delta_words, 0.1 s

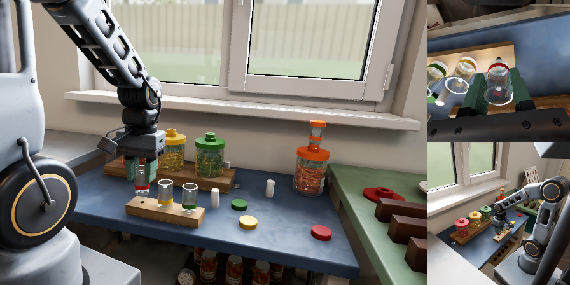R -155 242 563, 0 100 -1, -97 0 23, 34. Base. Camera 338, 1 27 96, 100 -5 0

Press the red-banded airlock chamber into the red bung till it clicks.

R left 4 up 48 away 12 tipaway 0 close 14 B500500500
